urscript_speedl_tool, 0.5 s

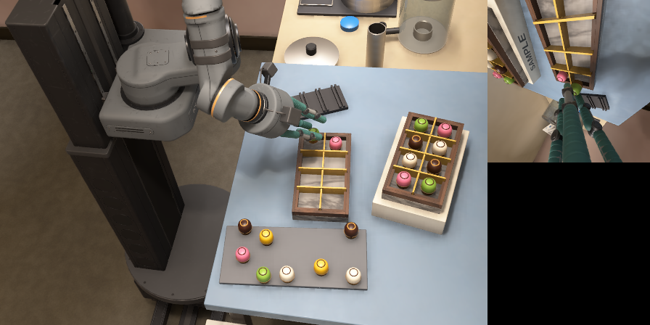R 33 1007 841, 57 75 33, -65 66 -38, 28. Base. Camera 1947, -10 80 60, 99 12 0

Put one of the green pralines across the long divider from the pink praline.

speedl(in_tool([-0.001, 0.012, 0.015, 0.00, 0.00, 0.00]), a=5)
rq_move(201)
set_base([0.000, 0.000, 0.000])
